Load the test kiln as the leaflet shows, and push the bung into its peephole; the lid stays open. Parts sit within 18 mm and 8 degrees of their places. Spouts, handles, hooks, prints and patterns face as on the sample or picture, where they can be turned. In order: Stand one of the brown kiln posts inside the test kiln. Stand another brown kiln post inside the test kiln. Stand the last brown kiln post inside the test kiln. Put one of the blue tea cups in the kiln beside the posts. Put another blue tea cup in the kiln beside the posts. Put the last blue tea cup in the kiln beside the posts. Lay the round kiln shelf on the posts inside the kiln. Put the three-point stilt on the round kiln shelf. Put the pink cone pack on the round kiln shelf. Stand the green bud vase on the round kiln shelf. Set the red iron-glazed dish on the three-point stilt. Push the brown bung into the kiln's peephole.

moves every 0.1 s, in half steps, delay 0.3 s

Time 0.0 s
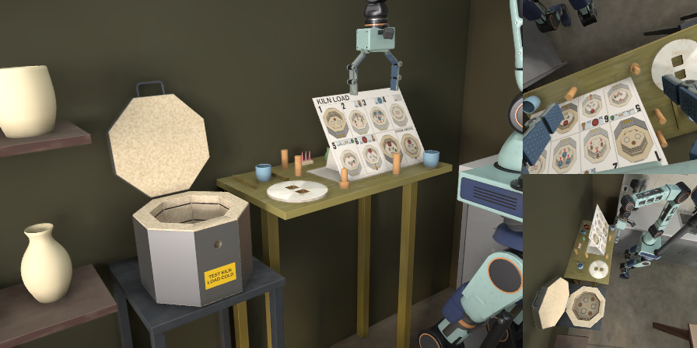C516 R584536590500600500410500457138e657458543

hold
B501501500
B503505500
B506511500
B510517500
B513522499
B515525499
B517529499
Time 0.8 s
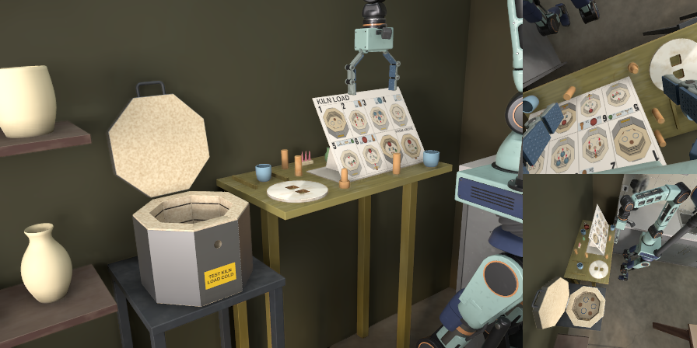C516 R582536591500600500410500457138e655458544

B518532500
B520534500
B521535499
B522536499
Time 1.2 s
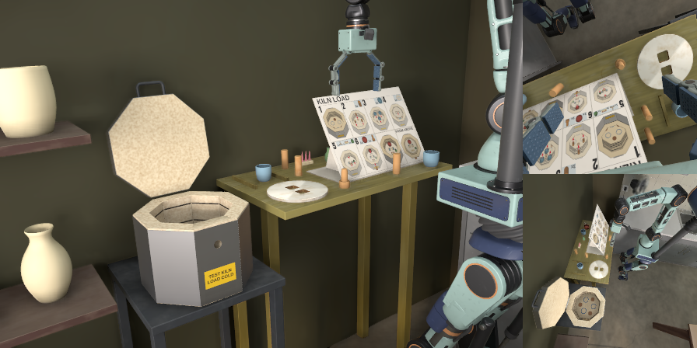C516 R569536592500600500410500457138e642458545

B521536499
B520535499
B519532499
B517530500
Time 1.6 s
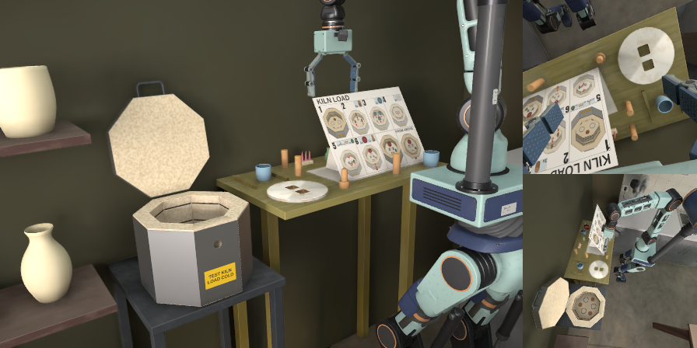C516 R552536593500600500410500457138e625458546

B515527500
B513522500
B511518499
B508513499
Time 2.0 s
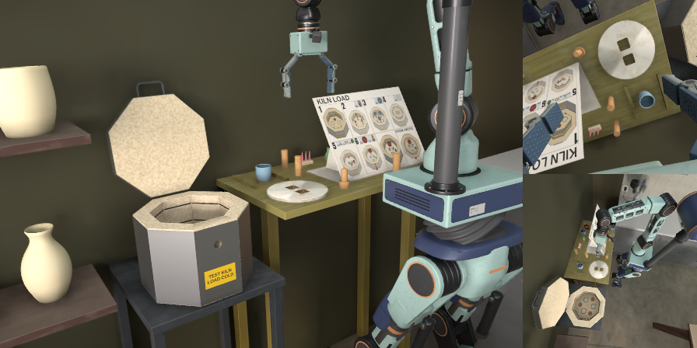C516 R535536595500600500410500457138e608458547

B504508500
hold
hold
hold
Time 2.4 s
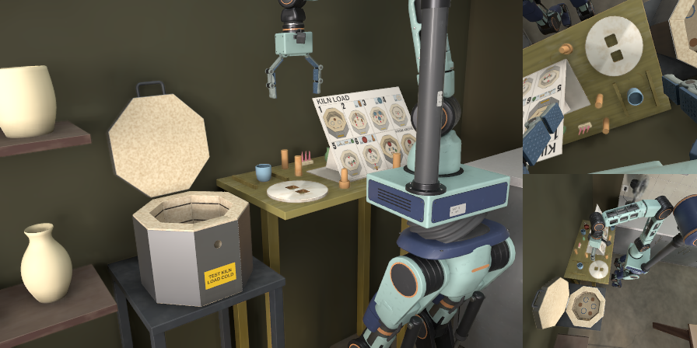C516 R525536596500600500410500457138e598458548

hold
hold
hold
R498506509498498499460
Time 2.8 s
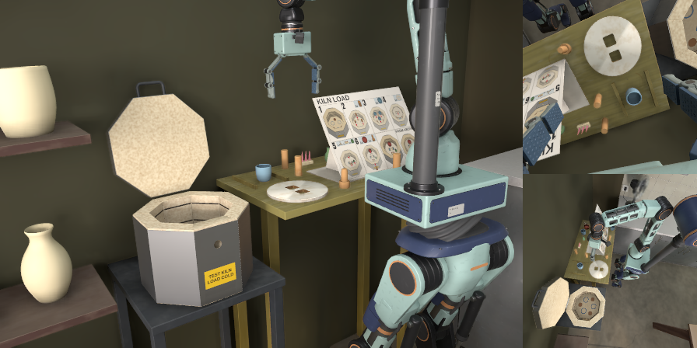C516 R525536595500600500410500457138e598458548

R493514520497492497460
R488524539494484495460
R486532551491476495460
R484540560488470493460
R485542561488470493460
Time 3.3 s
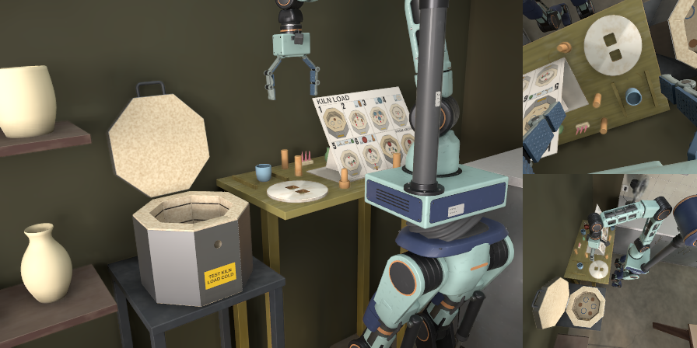C516 R524537597501600499411501455128e596458550

R492548556491478495464
R503554552495486496500
R518566550498492499500
R530580549
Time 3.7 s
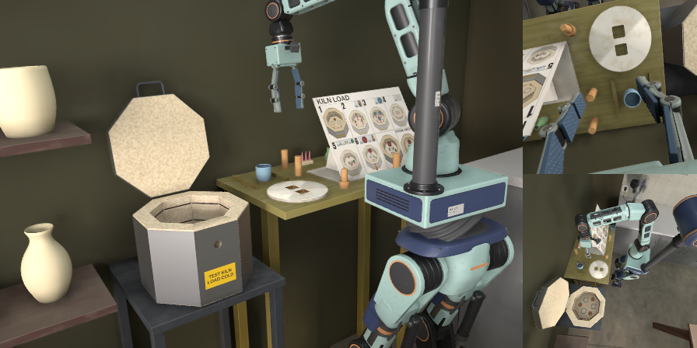C516 R521545609508599491422501438072e583463561

R538588548
R538588545
R533586538
R528576529
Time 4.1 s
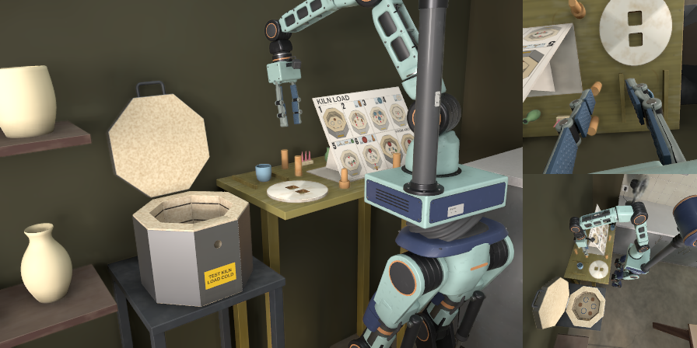C516 R524560620510599489427500432050e577468569

R517556517
R506536508
R502516501
hold
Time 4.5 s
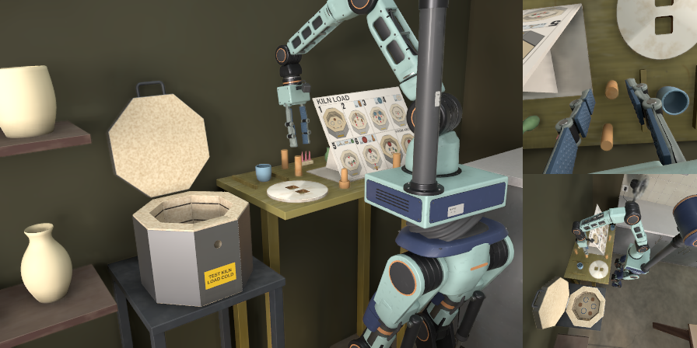C516 R531578629510599489426500432050e575472576

hold
R500500500
R500502500
R500510503
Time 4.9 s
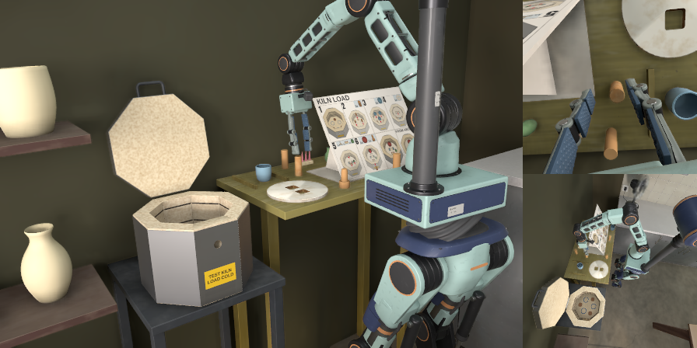C516 R532583630510599489426500432050e574473577

R499518504502502501500
R498528506
R499536504
R499532502
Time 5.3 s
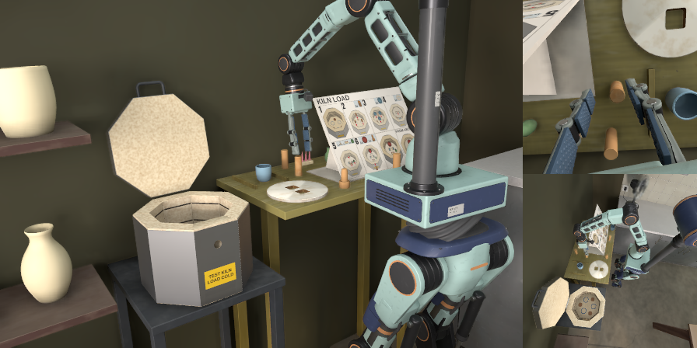C516 R532584630510599490426500432050e574473578

R500524500502500501460
R500514500502500501460
R500508500500500500460
R500502500500500500460
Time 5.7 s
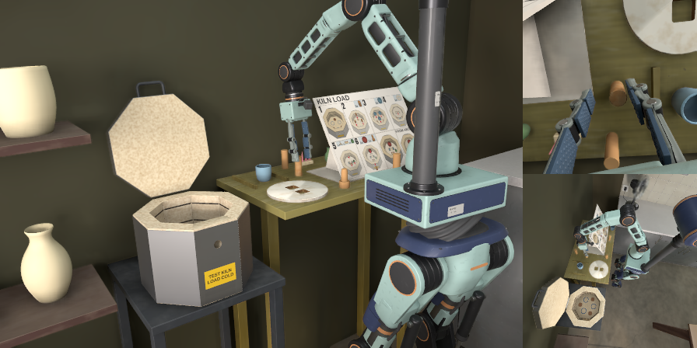C516 R532591631509599490426500433050e572475580

R500500500500500500468
hold
hold
hold
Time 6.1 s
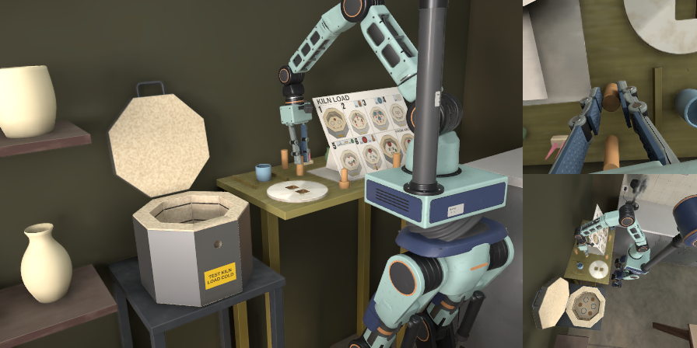C516 R532593631509599490426500433024e572476581

hold
R500486500
R497474497
R483468480500504500500
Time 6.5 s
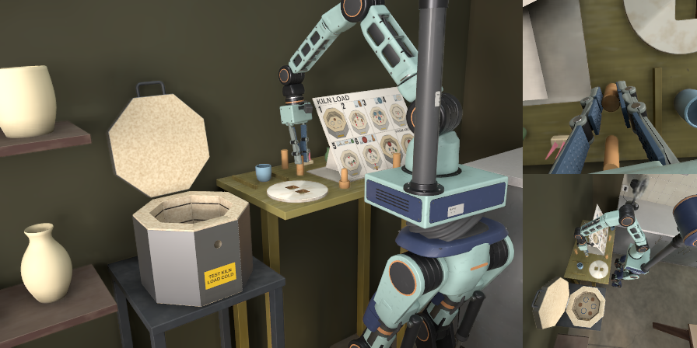C516 R532593631509599490426500433023e572476581

R463470461500510500500
R444476439500516500500
R433484428500520500500
R430492422497524500500
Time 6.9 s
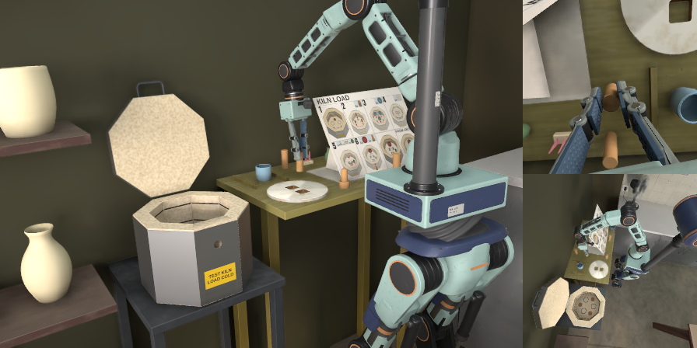C516 R531588629509599490425500434023e573474578

R427494422497528500500
R428498421499530502500
R426498420499532502500
R428500421499532502500
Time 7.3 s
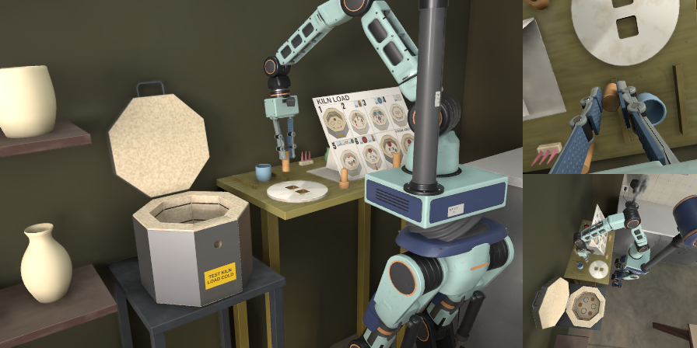C516 R517584615507599489416500446023e569473572

R427500422499534502500
R428500421500534500500
R430498422500534500500
R430500422499534502500
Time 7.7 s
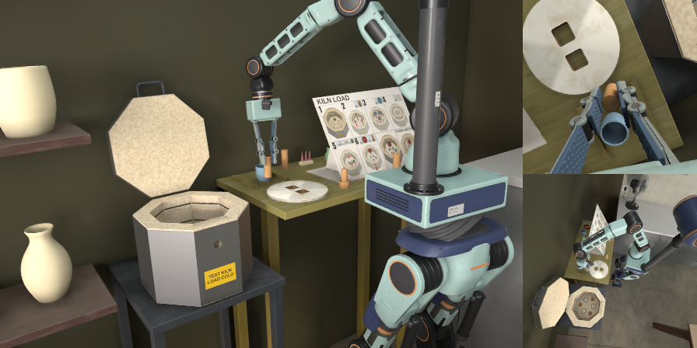C516 R501584598504599487406500466023e563474566

R427500422499534502500
R427500422499534502500
R427500423499534502500
R428500424499532502500
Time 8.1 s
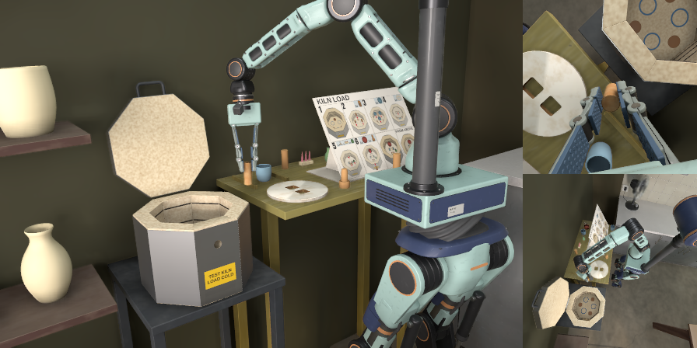C516 R485584581501599487400500492023e557476559

R430500422499528502500
R430502422499526502500
R428504424499524502500
R428508424499522502500
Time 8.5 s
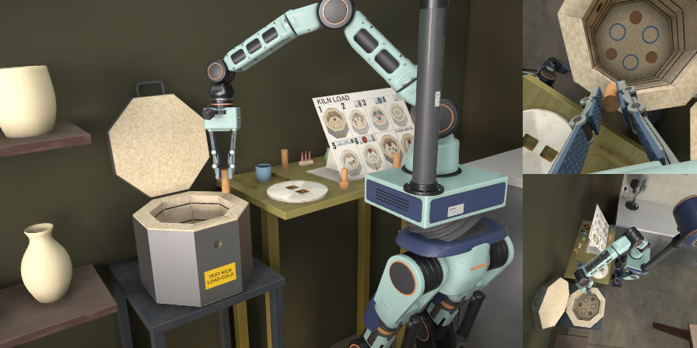C516 R469584564498599487401500517023e549481551

R431514424499518502500
R437522432
R449528446
R467530464499502502500
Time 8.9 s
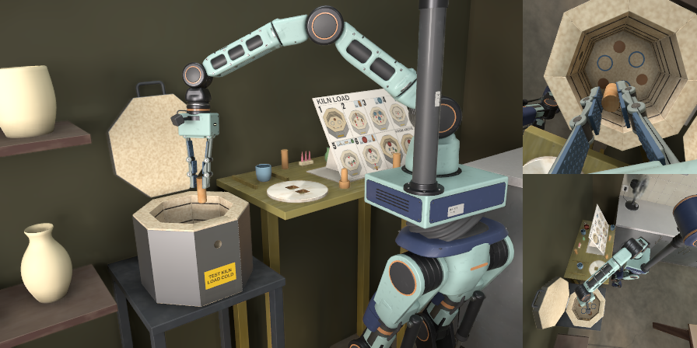C516 R453585547495599487406500534023e540490544

R484526484
R495512496
R500504500
hold
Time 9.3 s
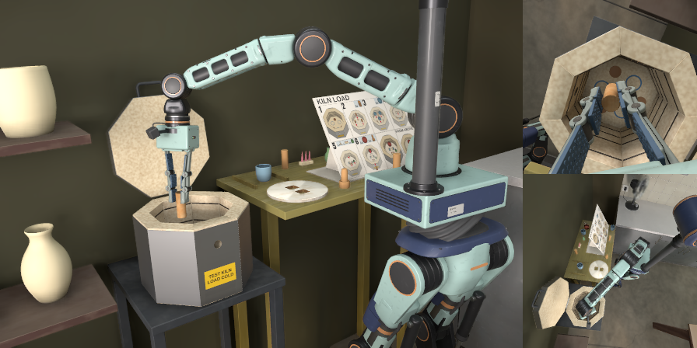C516 R442591535495599487408500539023e532502539

hold
R496506499500504500500
R491514498501508498500
R485524496501518498500
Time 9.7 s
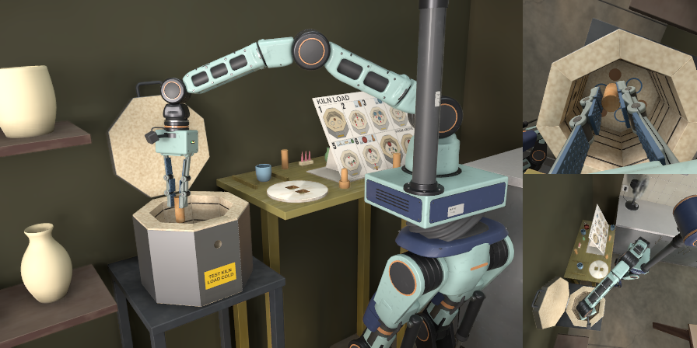C516 R442592534494599487408499539023e531503538

R481530495501524498500
R484540497502520501500
R488548498502510501500
R496562499
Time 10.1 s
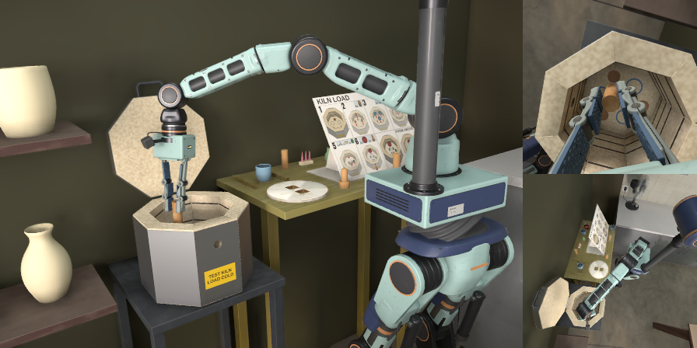C516 R439596533494599488412500548023e530506538

R498574499
R502578501
R500570500
R500560500
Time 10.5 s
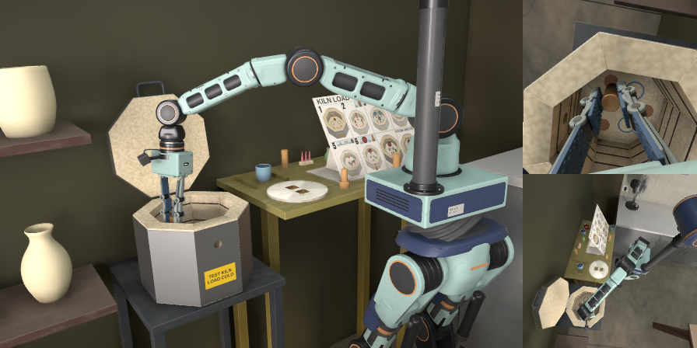C516 R437608533493599489416500553023e526512536

R500552500
R500542500
R500536500
R500524500
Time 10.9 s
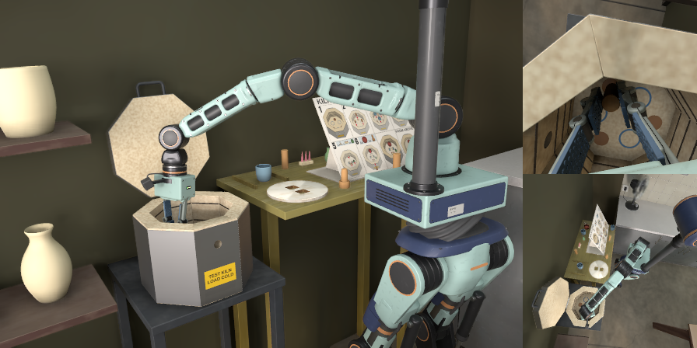C516 R437623533493599489415500553023e524520536

R502516501500500500512
hold
R500502500
hold
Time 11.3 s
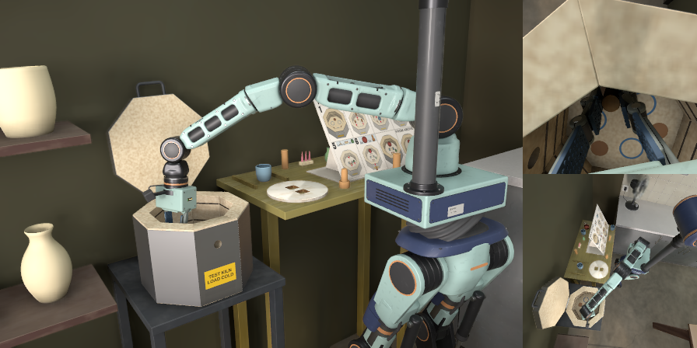C516 R437630533493599489415499553023e522524536

hold
hold
R500488500
R500472500
R500446500
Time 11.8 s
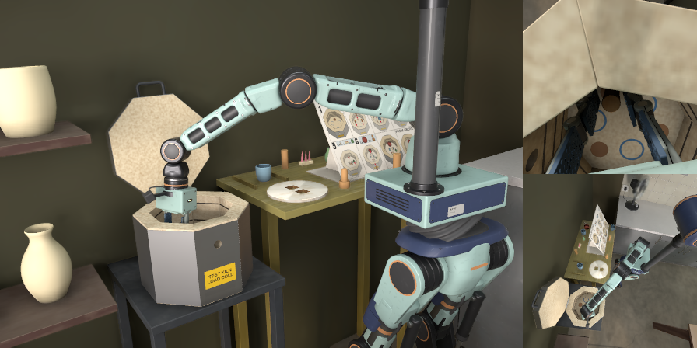C516 R437630533493599489415499553035e522525537

R500424500
R500404500
R502398501501496498500
R506394508501492498500
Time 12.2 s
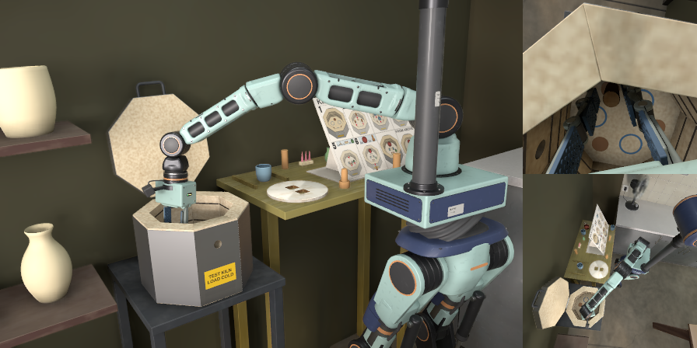C516 R437624533492599489415499553036e523521536

R511396517503488500514
R521406534504486498500
R531412547504484498500e529446509
R542432562504484498500e532444514
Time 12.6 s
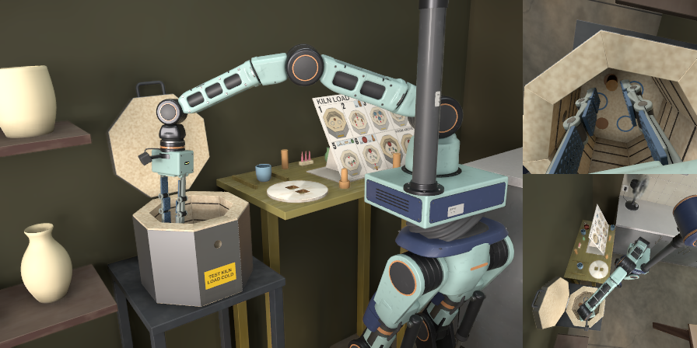C516 R438602534493599490414499551036e527510537

R549444572506482500500
R554462585507480498500
R557476585507480498500
R557488587507480498500
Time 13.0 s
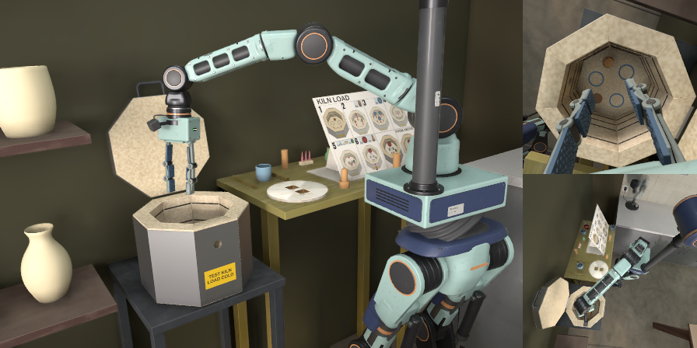C516 R444584543494599492409498541050e534498539

R559494589507478498500
R559500592508476496500
R557500587507478498500
R558500586508478499500
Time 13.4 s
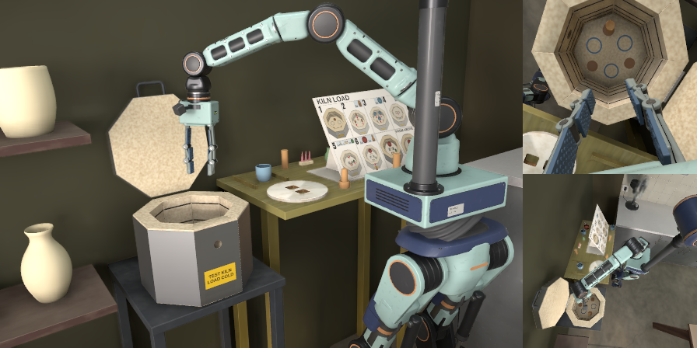C516 R457578562495600496404496527050e543487545

R559498589508478499500
R559500589507478498500
R557500587507478498500
R560500590508476499500
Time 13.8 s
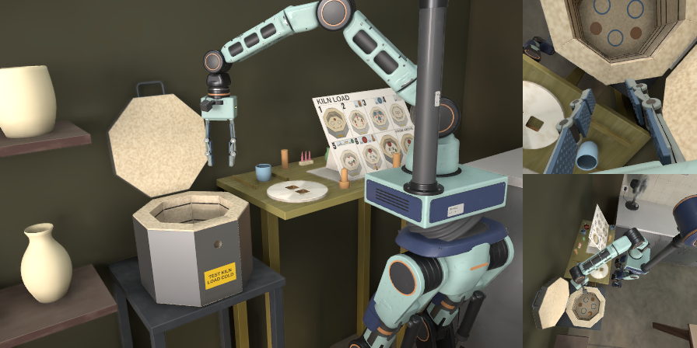C516 R470577581496600500400496509050e550480552

R559498589508478499500
R557500587507480498500
R557500587507480498500
R559500589507480498500
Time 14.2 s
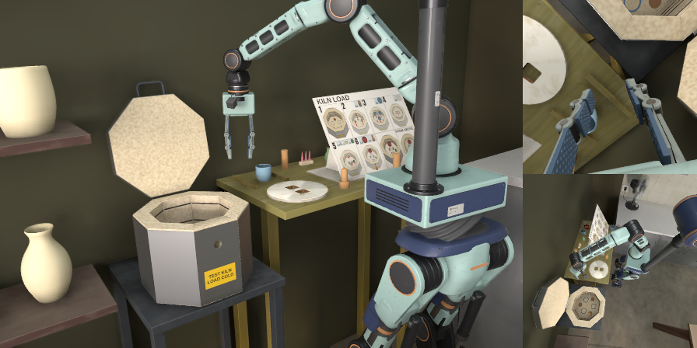C516 R483577601496600505400497491050e557476559

R557500587506482500500
R559500592506484500500
R560502590506486500500
R557504587506488500500
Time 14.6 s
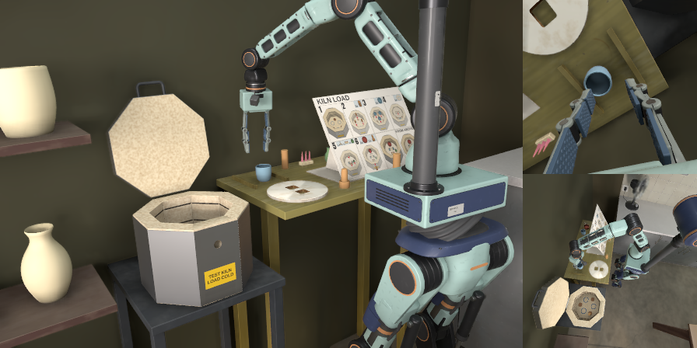C516 R496577620496600509403498476050e563474565

R557508587504488498500
R552512581
R547518568503498500500
R529520546
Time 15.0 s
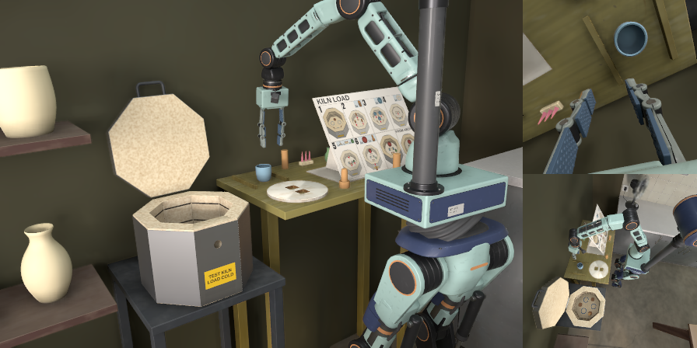C516 R509578640495599512406500465050e568474573

R515518523
R503512505
hold
R500500500
